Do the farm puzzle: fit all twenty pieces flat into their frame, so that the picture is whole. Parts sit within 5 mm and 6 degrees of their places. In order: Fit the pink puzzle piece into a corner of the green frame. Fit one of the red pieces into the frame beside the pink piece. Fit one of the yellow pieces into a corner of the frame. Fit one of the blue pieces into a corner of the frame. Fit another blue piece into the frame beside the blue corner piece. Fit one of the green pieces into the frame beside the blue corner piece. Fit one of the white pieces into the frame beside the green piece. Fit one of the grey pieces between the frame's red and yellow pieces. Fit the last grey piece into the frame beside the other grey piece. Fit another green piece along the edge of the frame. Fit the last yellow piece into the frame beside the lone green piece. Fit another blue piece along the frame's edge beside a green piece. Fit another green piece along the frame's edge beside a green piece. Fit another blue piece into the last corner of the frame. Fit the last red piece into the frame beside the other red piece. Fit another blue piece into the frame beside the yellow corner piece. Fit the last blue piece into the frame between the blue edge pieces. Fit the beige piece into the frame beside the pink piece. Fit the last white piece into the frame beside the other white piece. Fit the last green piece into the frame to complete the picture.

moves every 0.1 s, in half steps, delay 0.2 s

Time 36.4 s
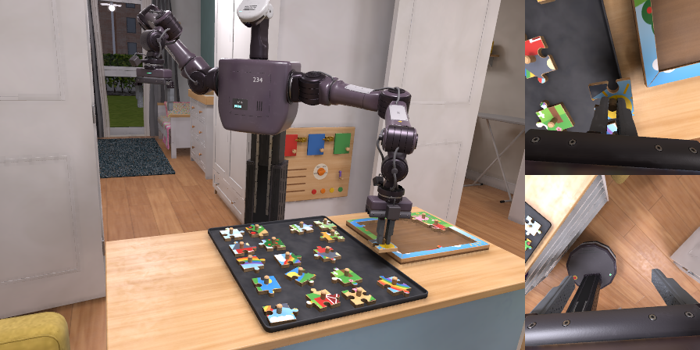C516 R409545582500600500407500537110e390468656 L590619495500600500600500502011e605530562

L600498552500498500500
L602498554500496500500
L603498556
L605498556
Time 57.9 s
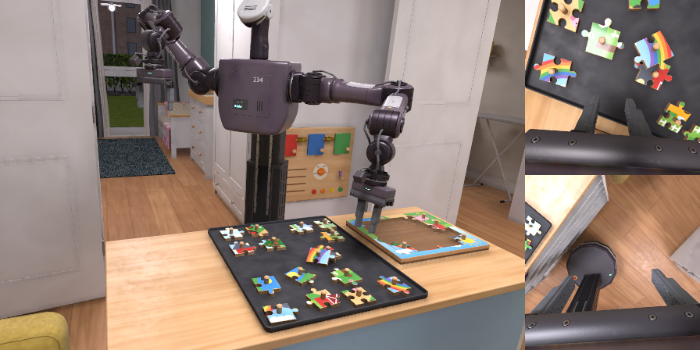C516 R409545582500600500407500537110e390468656 L573610493490599492437500578036e608525565

hold
hold
hold
hold
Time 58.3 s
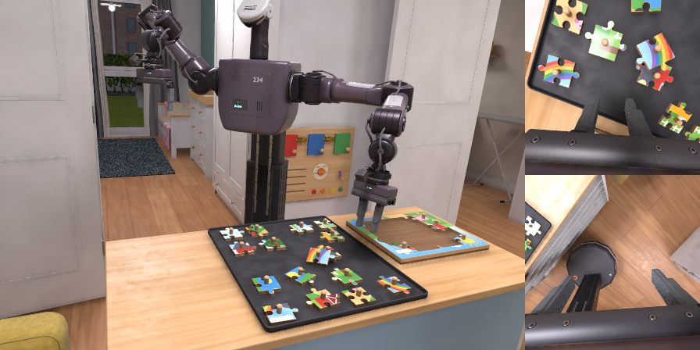C516 R409545582500600500407500537110e390468656 L574609492489599491437500578036e608524565

L496498503
hold
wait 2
L480504503504510497500
L458510505507520493500
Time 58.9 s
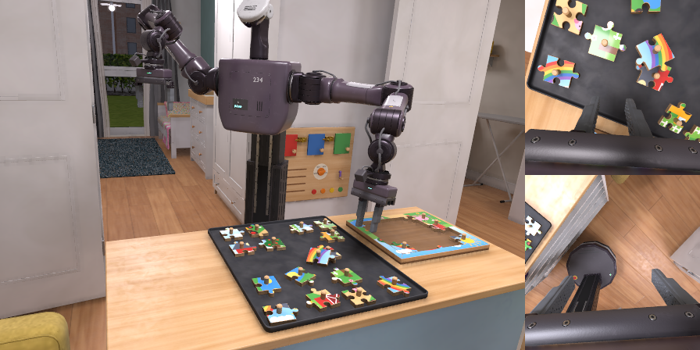C516 R409545582500600500407500537110e390468656 L573609492489599491437500578036e608524565

L440516504508526489500
L428520504510532486500
L418524507512538484500e430492431
L418528506510540484500e420478430
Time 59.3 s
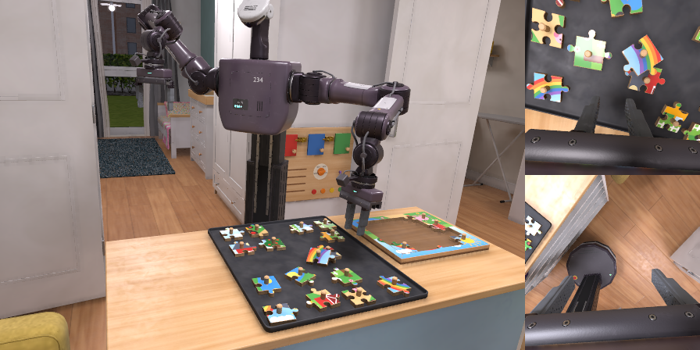C516 R409545582500600500407500537110e390468656 L565611493493600496448499585036e603525559

L425528502508538485500e415480437
Re501502496 L438530504506534485500e416486447
L458526505504524489500e433490464
L478520502503516491500e453498475
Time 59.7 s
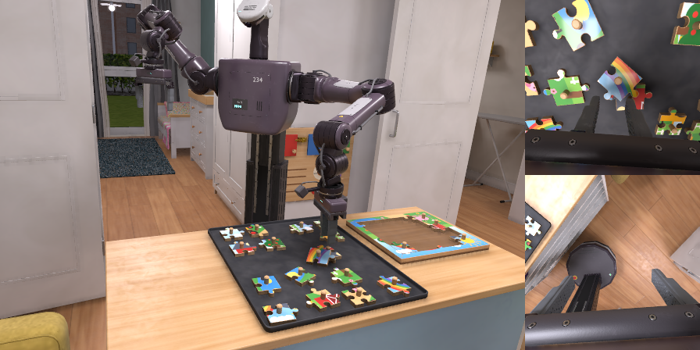C516 R408545582500600500407500537110e390468656 L546619493507600505478497597036e586523544

L492512501e475502486
hold
hold
hold
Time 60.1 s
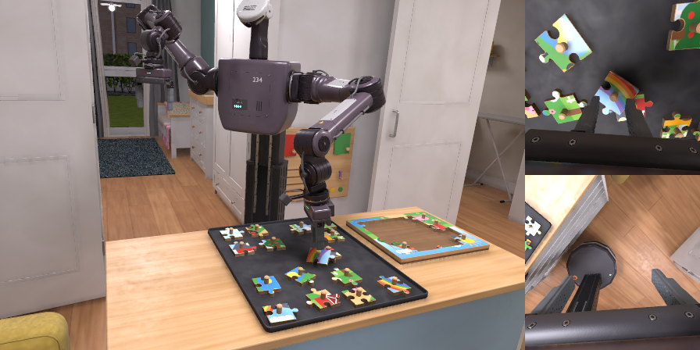C516 R408545582500600500407500537110e390469656 L542623493513599506487496599036e576521539

L503510504520500497500
L505524505538500496500
L501526506528500497500e415520474
Re501498496 L501522506510500498500e458508491
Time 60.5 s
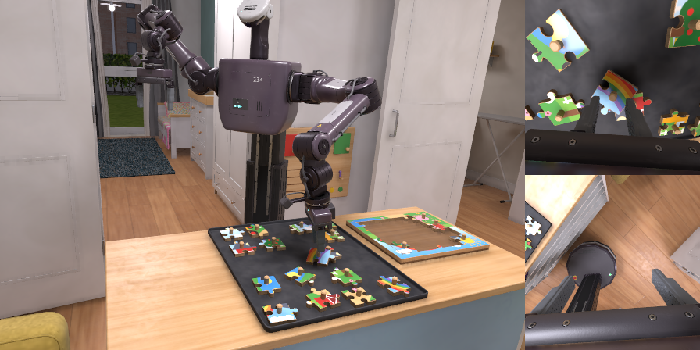C516 R409545582500600500407500537110e390469656 L542625493514598516487486598036e573522537

L504518510
L506516511500500500464
hold
hold
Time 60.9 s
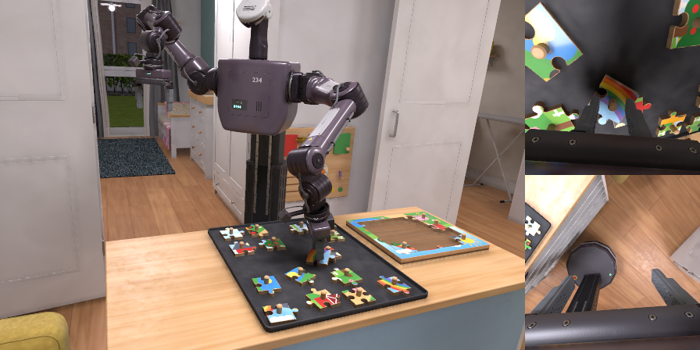C516 R408545582500600500407500537110e390469656 L542630494515596525487477597036e562526534

L498500500
hold
hold
hold
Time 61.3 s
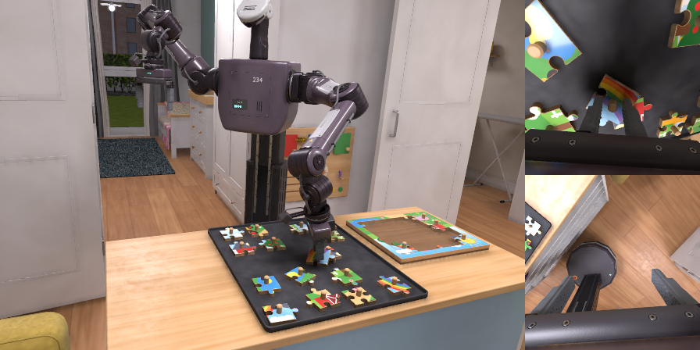C516 R408545582500600500407500537110e390468656 L543631495515596525487477596021e562526534

hold
L500496502
L500486498
L497474496498500500500
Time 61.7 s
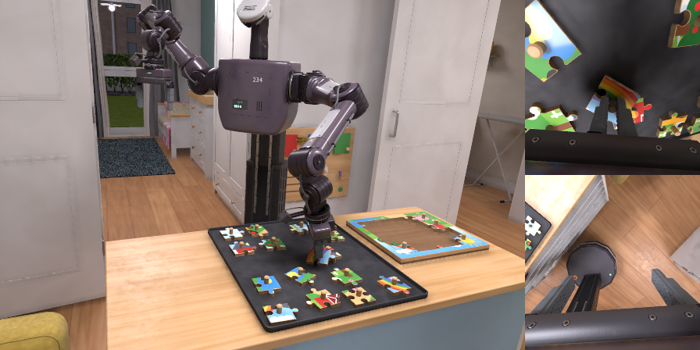C516 R408545582500600500407500537110e390468656 L543631495515596525487477596011e562526534

L496468499494498503500
L498470500489500506500
L500472498484500511500
L498474498480500513500
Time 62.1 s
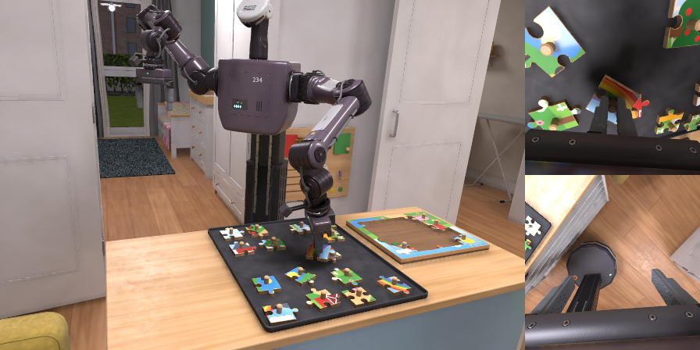C516 R408545582500600500407500537110e390468656 L542626493513597522487480597011e564524535

L498478498480500513500
L497482496482500513500
L498488498486500511500
L496492499487500506500
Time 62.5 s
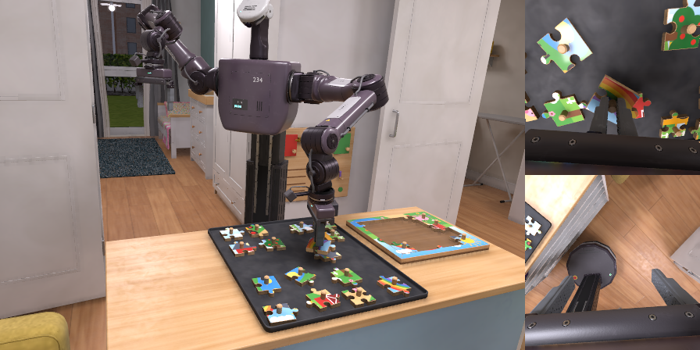C516 R409545582500600500407500537110e390468656 L542621493504600507488493599011e578520540

L498496500492500503500
hold
L500498502
hold
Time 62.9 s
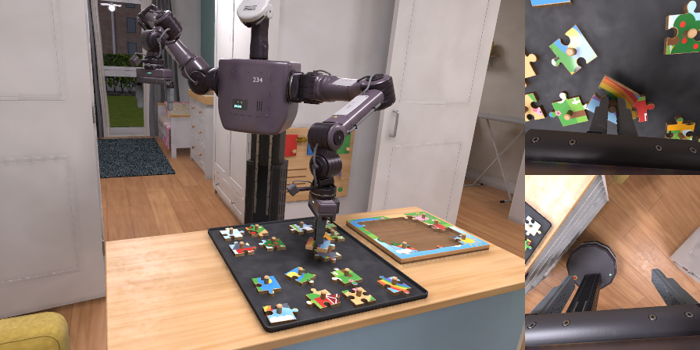C516 R408545582500600500407500537110e390468656 L541620492500600500489500599011e585519544

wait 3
L501498504
hold
hold
L517498507500486500500
L537498514500472500500
L554498519500460500500
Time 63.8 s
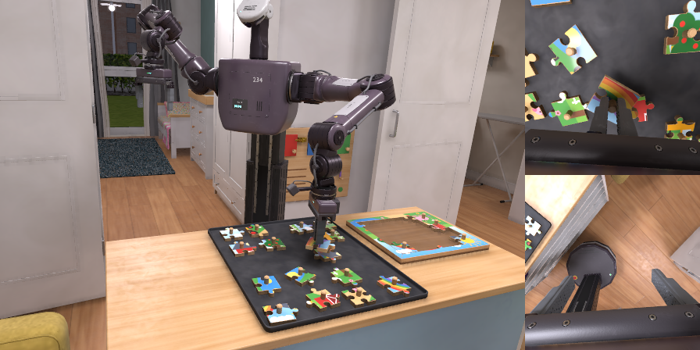C516 R408545582500600500407500537110e390468656 L541620492500600500489500599011e585519544

L567496523500450500500e542500532
L580496527500440500500
L588498530500432500500
L595500533500428500500
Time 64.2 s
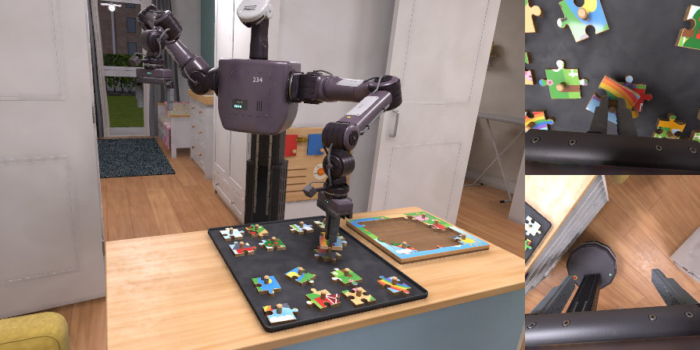C516 R408545582500600500407500537110e390468656 L553620496500600500460500592011e594520550

L595498533500428500500
L595498533500428500500
L595498533500428500500
L595498533500428500500
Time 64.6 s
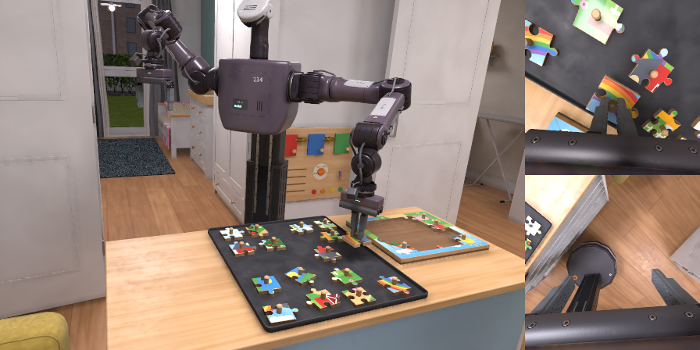C516 R409545582500600500407500537110e390468656 L573620502500600500418500558011e606522563

L592498531500428498500
L592498531500428498500
L595498533500428500500
L594500531500428500500e513510540
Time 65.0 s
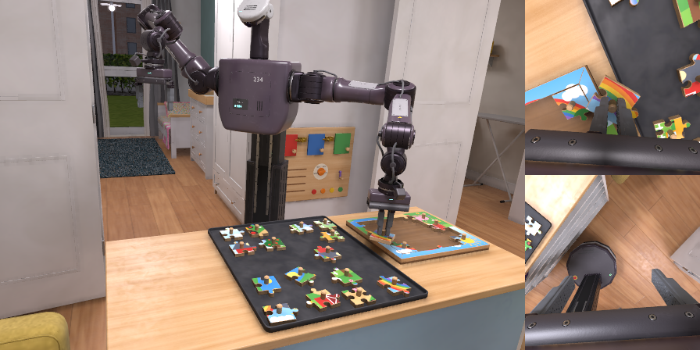C516 R409545582500600500407500537110e390468656 L594620509500600499400500506011e614524575

L590502532500430500500e510512535
L578506528500440500500e508510521
L562510522500452500500
L543512515500464498500
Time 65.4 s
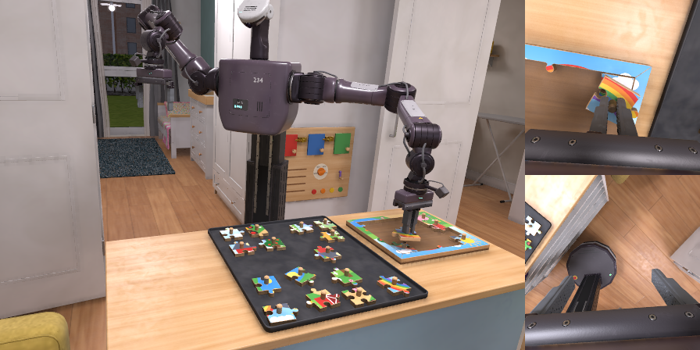C516 R409545582500600500407500537110e390469656 L613620515500600500409500458011e617526585

L524512510500476498500
L509506505500488500500
hold
hold
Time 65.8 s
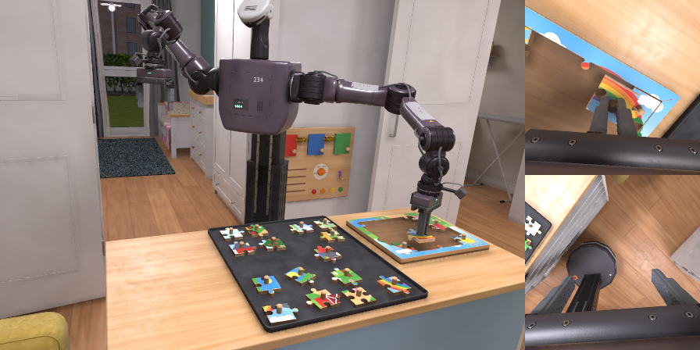C516 R409545582500600500407500537110e390468656 L626623519500600500430500429011e618527587

hold
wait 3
L496498503
hold
hold
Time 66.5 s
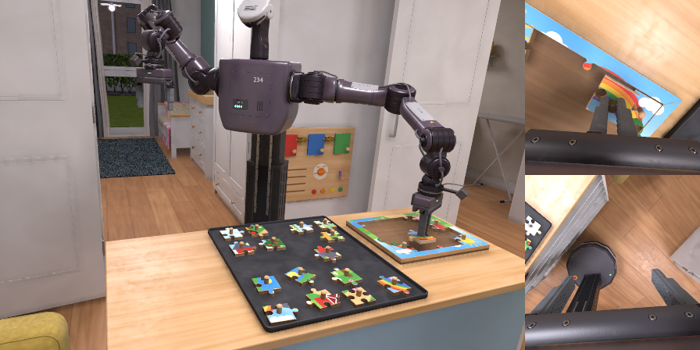C516 R409545582500600500407500537110e390468656 L626623519500600500431500428011e618527587

hold
L500500502
L501504504
L499508504
L499508504
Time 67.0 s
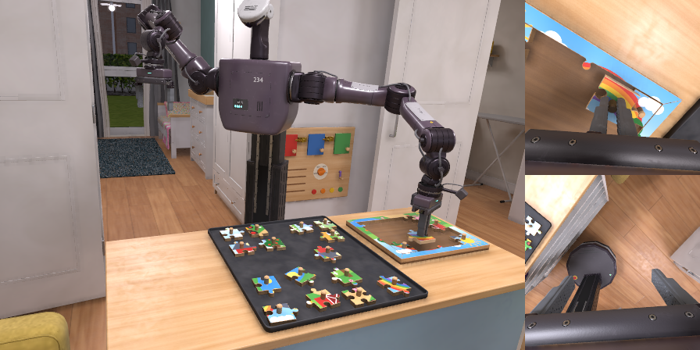C516 R409545582500600500407500537110e390468656 L626624519500600500431500428011e618527587

L498508502
L498508502
L499508504
L499508504
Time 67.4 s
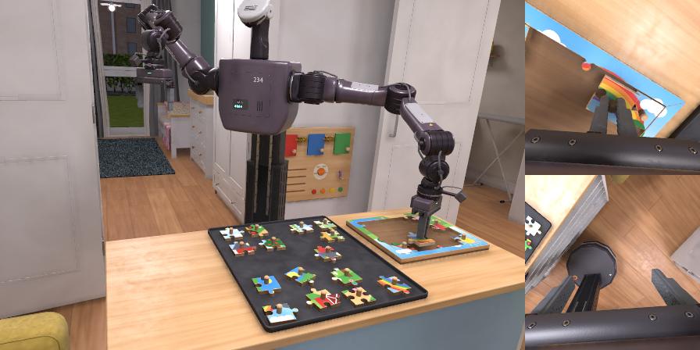C516 R409545582500600500407500537110e390468656 L626626519500600500431500428011e618527586

L498508502
L500508502
L500508502
L500510502
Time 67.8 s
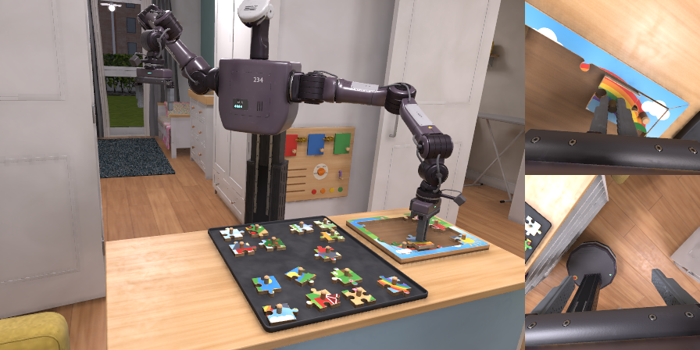C516 R409545582500600500407500537110e390468656 L626628519500600500431500428011e617526585

L498510502
L498508502
L498506502
hold
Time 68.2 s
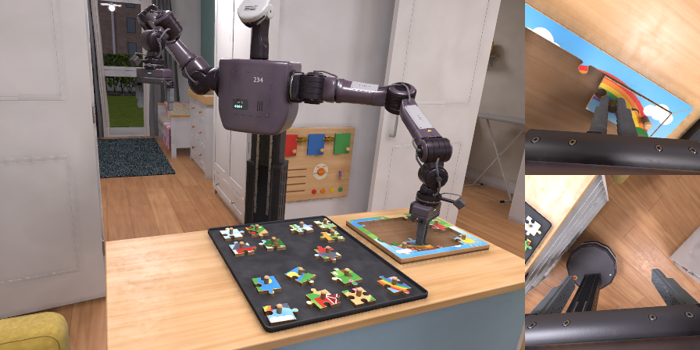C516 R409545582500600500407500537110e390468656 L626631519500600500431500428011e617526584

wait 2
L500498502500500500525
hold
L498496502
hold
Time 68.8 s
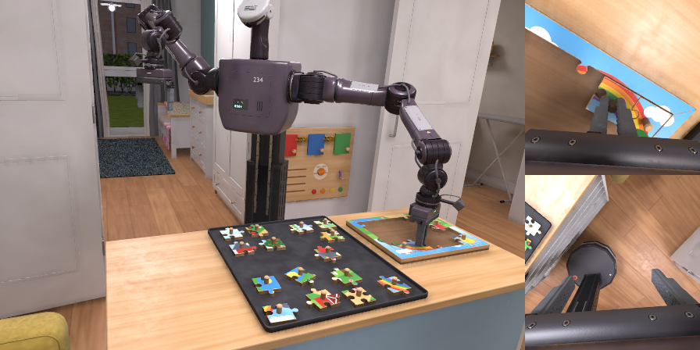C516 R409545582500600500407500537110e390468656 L626632519500600500431500428011e617526583

hold
hold
hold
hold
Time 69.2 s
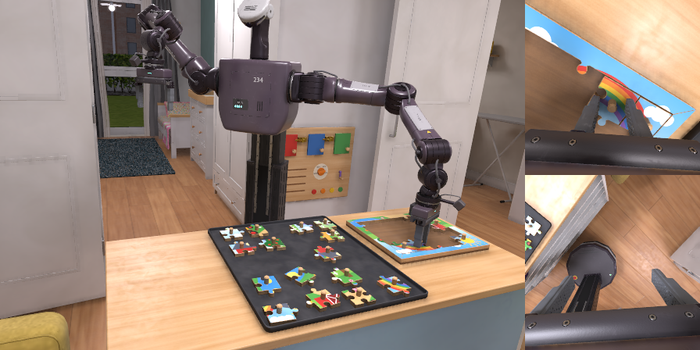C516 R409545582500600500407500537110e390468656 L626632519500600500431500428036e617526584

L498476502
L492456503500502498500
L464452502500514500500
L433458501500526500500
L405472500500534500500
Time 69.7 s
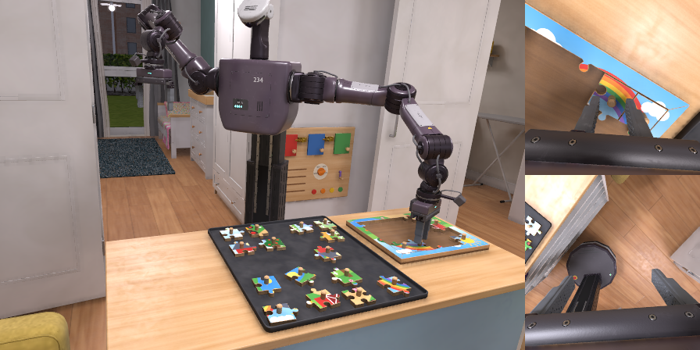C516 R409545582500600500407500537110e390468656 L625627519500600500430500428036e618526586

L387486501500538500500
L378494500500542500500
L378498500500542500500
L379498502500542500500
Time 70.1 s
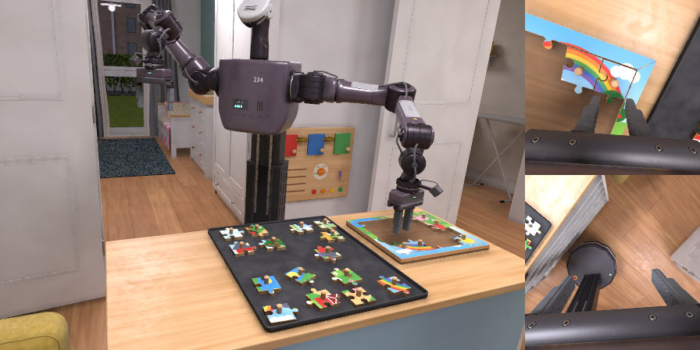C516 R409545582500600500407500537110e390468656 L609621519500600500417500444036e618526587

L379498502500542500500
L376498500500542500500
L376498500500540502500
Re499500496 L376498500500540502500e450486421
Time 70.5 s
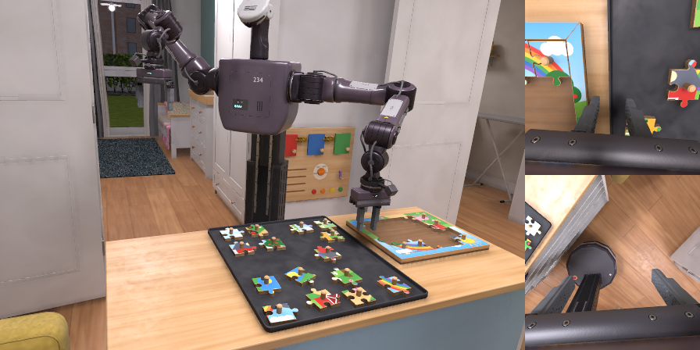C516 R409545582500600500407500537110e390468656 L579621518501600500403501478036e614525577

L378498500500542500500
L380496500500542500500
L379500502500542500500
L378502500500542500500
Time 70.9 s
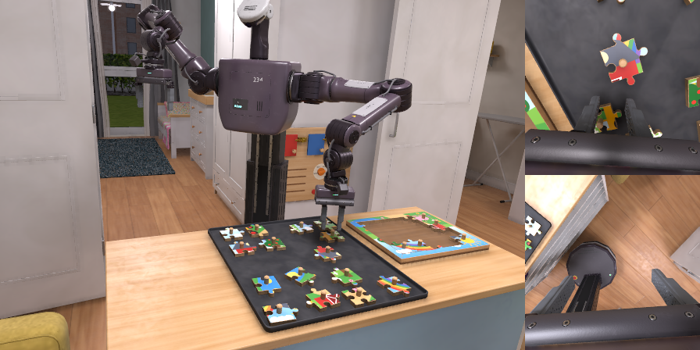C516 R409545582500600500407500537110e390468656 L552621517501600499400501509036e604522560

L382504499500540502500e410494434
L399512501500534502500e416496447
L421518501500528500500
L450524502500520500500
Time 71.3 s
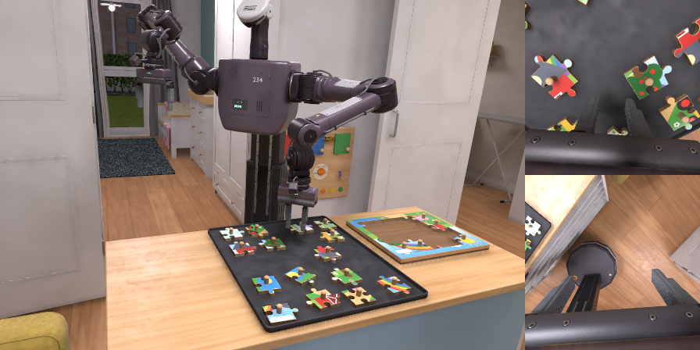C516 R408545582500600500407500537110e390469656 L525622517500600500408500540036e586521544

L474522502498514500500
L492514501498508502500
hold
L502500502500500500500
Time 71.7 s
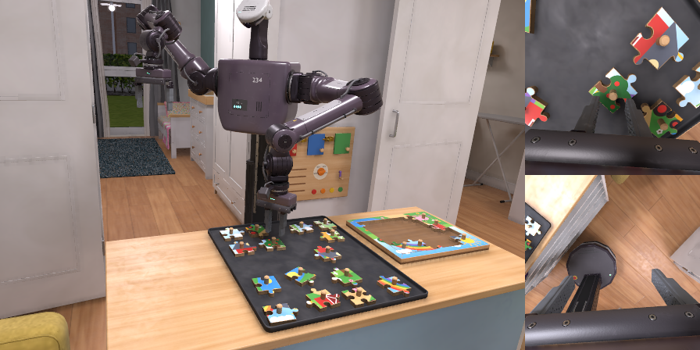C516 R408545582500600500407500537110e390469656 L512627517501600500416501555036e574523538

hold
hold
hold
hold
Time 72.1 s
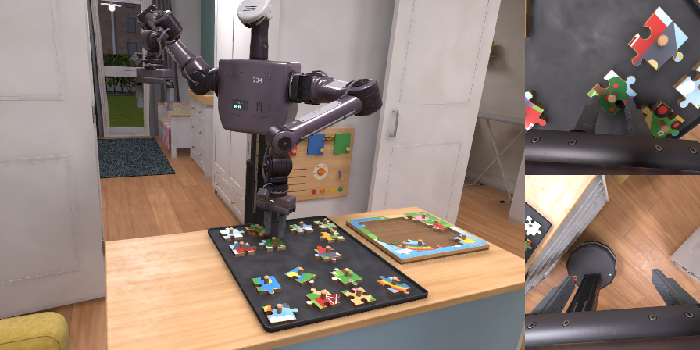C516 R408545582500600500407500537110e390469656 L512628517500600500417500556036e574523538

L502498502
L504498501
hold
hold
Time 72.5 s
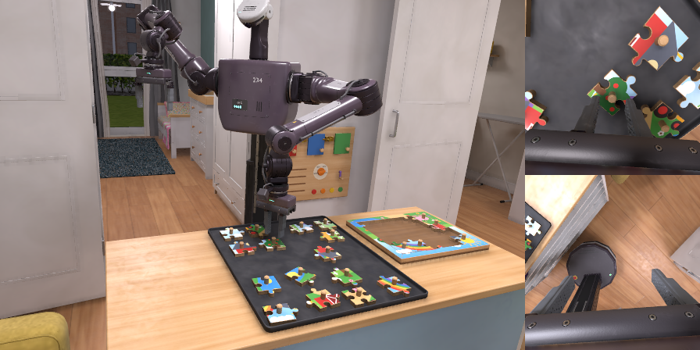C516 R408545582500600500407500537110e390469656 L512628517500600500417500556036e574523538

hold
L498514500
L498528498500500500464
L498528498
L500520500
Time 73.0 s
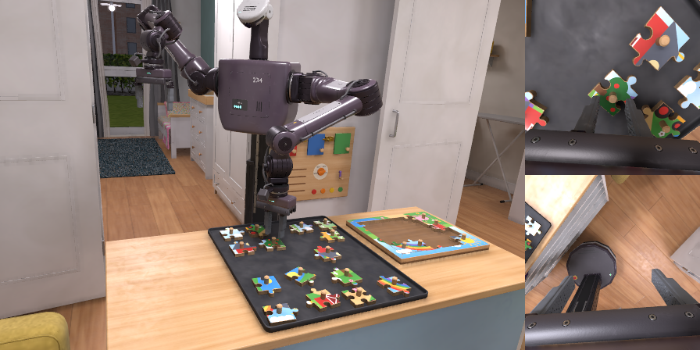C516 R408545582500600500407500537110e390469656 L512629517500600500417500556036e574524538

L502510502
hold
hold
hold
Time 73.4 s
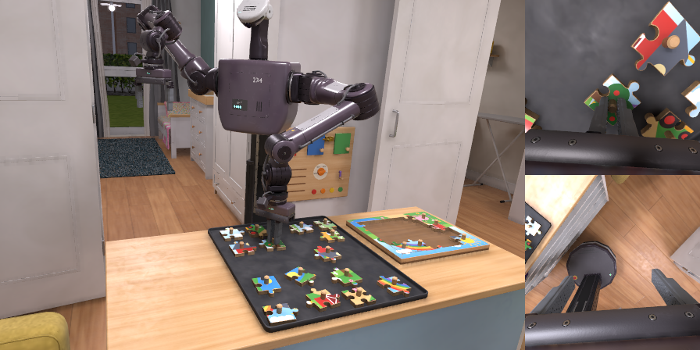C516 R408545582500600500407500537110e390469656 L512634516500600500417500556012e572526537

L500484502
L500468502
L504456501500504500500
L512450502500514500500e513470506
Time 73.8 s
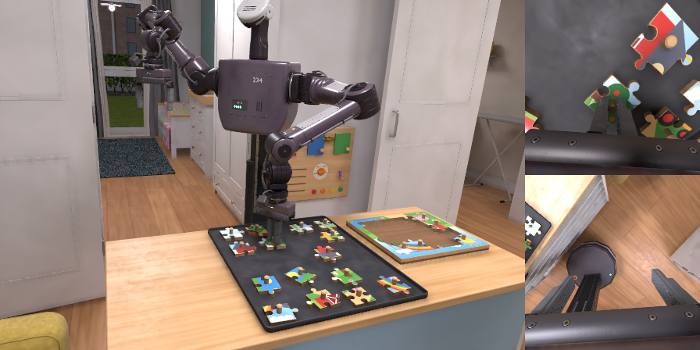C516 R408545582500600500407500537110e390469656 L512632516500600500417500556011e572526537

L535454504500538500500
L562464506502560500500
L577478510502570500500
L581488509500572500500
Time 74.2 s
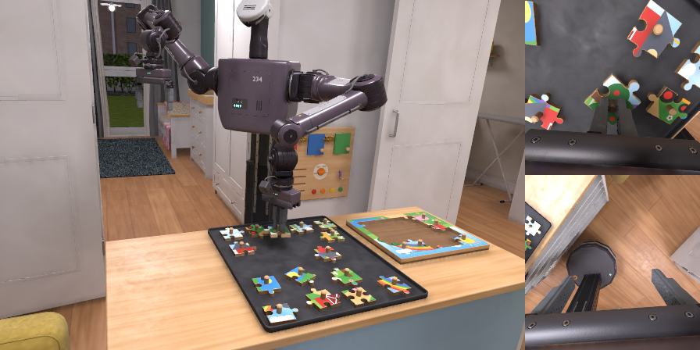C516 R408545582500600500407500537110e390468656 L517622517500600500430500572011e578520540

L581496509500572500500
L579498509500572500500
L577498510500572500500
L579498509500572500500
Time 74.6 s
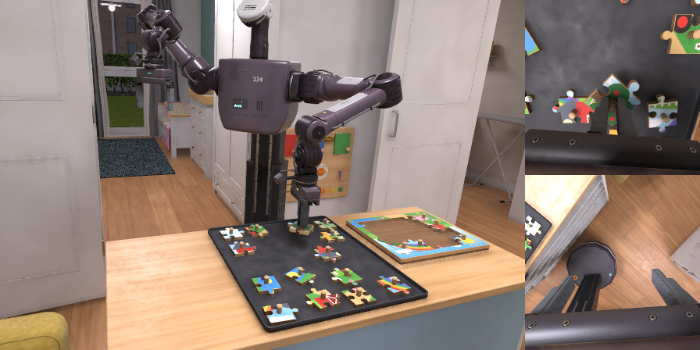C516 R409545582500600500407500537110e389468656 L535620518500600500478500598011e592518549

L579498511500574498500
L579500511500574498500
L579498511500572500500
L577498512500572500500
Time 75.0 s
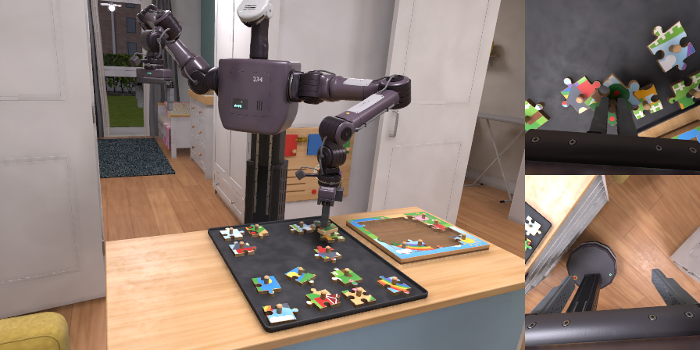C516 R408545582500600500407500537110e389468656 L552620520500600500533500594011e604520560

L577498512500572500500
L577498512500572500500
L577498514498572500500
L577498514498574500500
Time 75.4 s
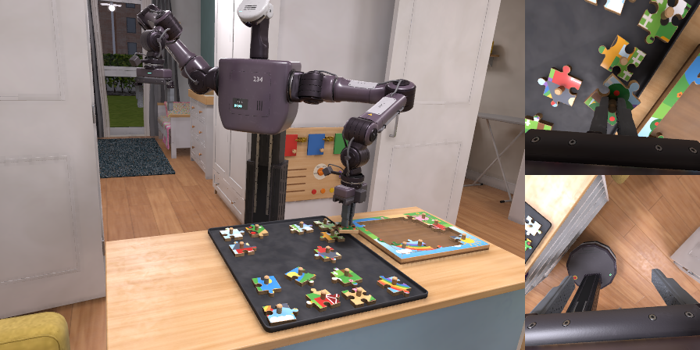C516 R409545582500600500407500537110e390468656 L570620522500600501577500563011e613523574

L577498514500574498500
L578500516500572498500
L576502516500572500500
L573504514500572500500
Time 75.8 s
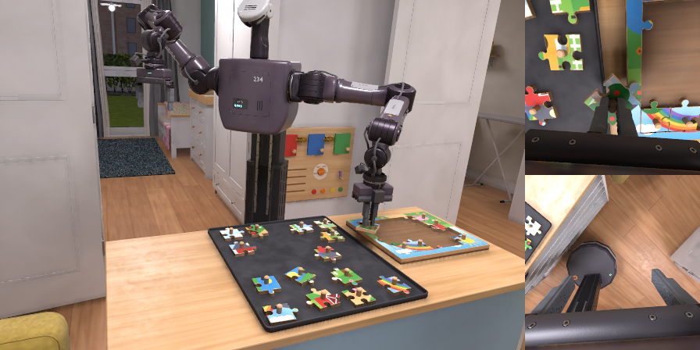C516 R409545582500600500407500537110e390468656 L585620525500600500598500519011e618527586

L565508512500562500500
L551512512500550500500
L532512509500538498500
L517510505498524498500
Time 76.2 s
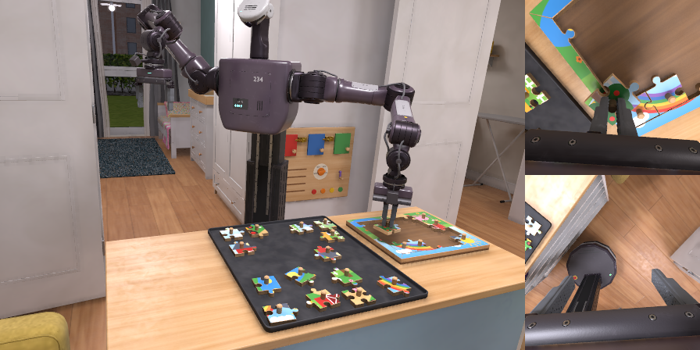C516 R409545582500600500407500537110e390468656 L603622528499600501593501464011e619527594

L509506503500512500500
L502502502500504500500
L498498502
hold
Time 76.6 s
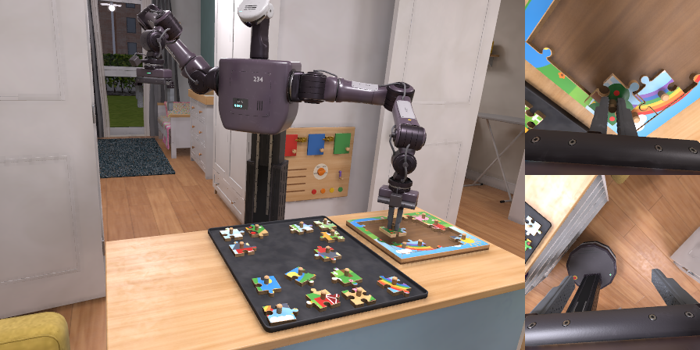C516 R408545582500600500407500537110e390468656 L607624528500600500586500450011e620526595

hold
hold
L496498503
hold
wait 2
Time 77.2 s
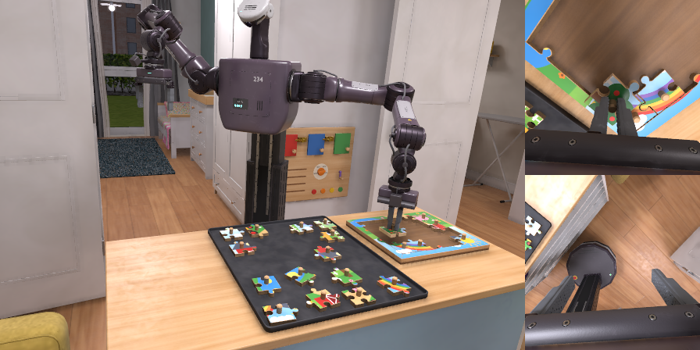C516 R409545582500600500407500537110e390468656 L606624528500600500586500450011e620526595

L498500502
L498504502
L498508502
L500508502
L500508502
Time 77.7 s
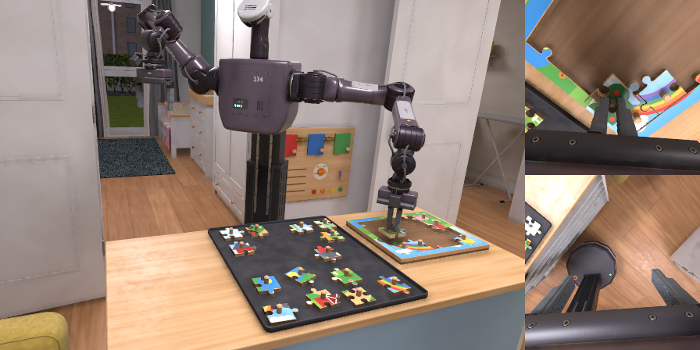C516 R409545582500600500407500537110e390468656 L606625528500600500586500450011e620526595

L500510502
L498510502
L498508502
L498508502
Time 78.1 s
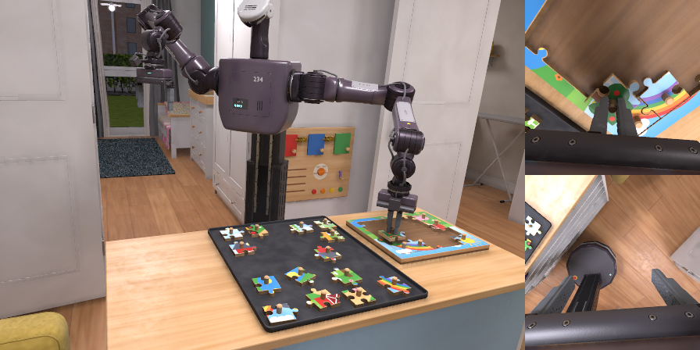C516 R409545582500600500407500537110e390468656 L606627528500600500586500450011e619526594

L498508502
L498508502
L500510502
L501510504
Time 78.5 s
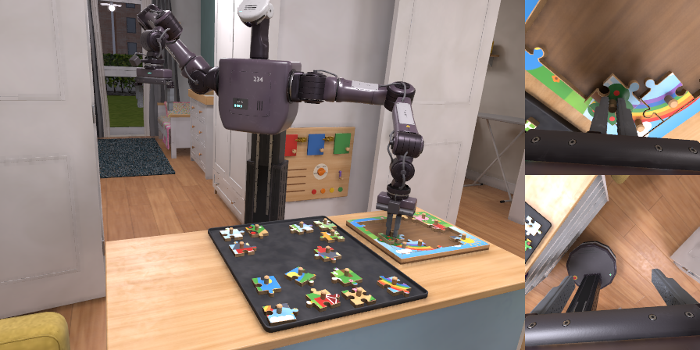C516 R409545582500600500407500537110e390468656 L606630528500600500586500450011e619526593

L498508502
L498506502
L498504502
hold
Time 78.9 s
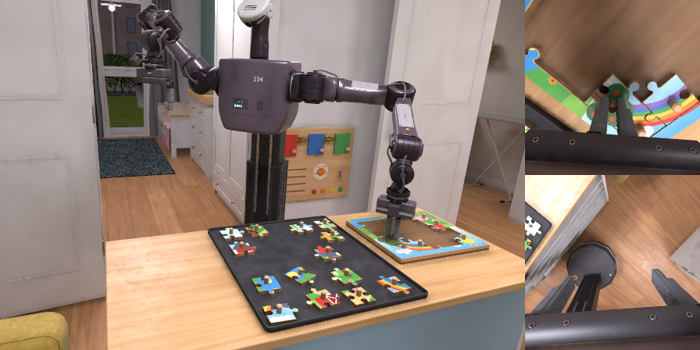C516 R409545582500600500407500537110e390468656 L606632528500600500586500450011e619526591

hold
L500500502500498500525
hold
L498498502500500500500
hold
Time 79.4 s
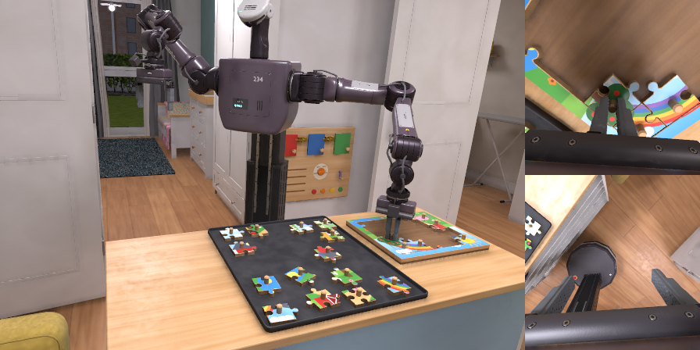C516 R409545582500600500407500537110e390468656 L606632528500600500587500450011e619526591

hold
hold
hold
hold
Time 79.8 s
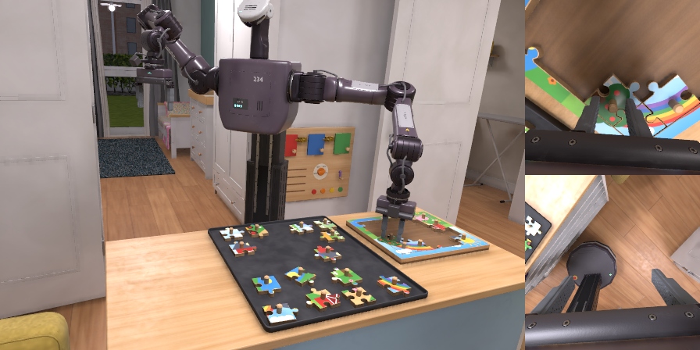C516 R409545582500600500407500537110e390468656 L606633528500600500587500450036e619526591

L500476502
L494454501
L466450493
L435456486e495508483
L406470481
